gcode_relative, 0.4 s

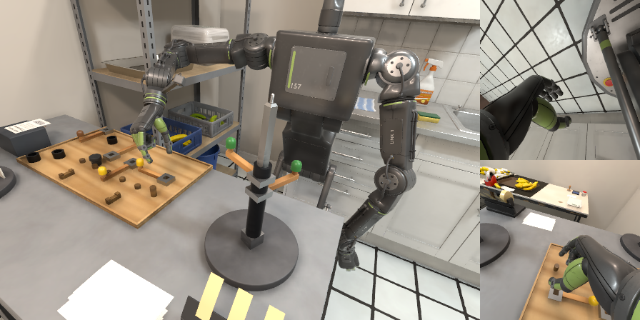R 481 -296 979, 6 43 -90, 100 -8 3, 35, tips 14 12 124, 15 81 126, 6 43 74, -10 40 66, -21 39 60. L 43 282 462, -87 5 -49, -47 -40 79, 50, tips 15 -14 125, 21 -79 126, 4 -80 125, -12 -80 122, -28 -82 109. Base. Camera 909 158 1327, -78 -37 -51, -47 88 7

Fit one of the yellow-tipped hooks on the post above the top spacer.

T1 G91 G1 X-34.1 Y-41.7 Z-41.6 A-0.1 B0.1 C-6.3 S35.1
T2 G91 G1 X0.0 Y0.0 Z0.0 A0.0 B0.0 C0.0 S49.7
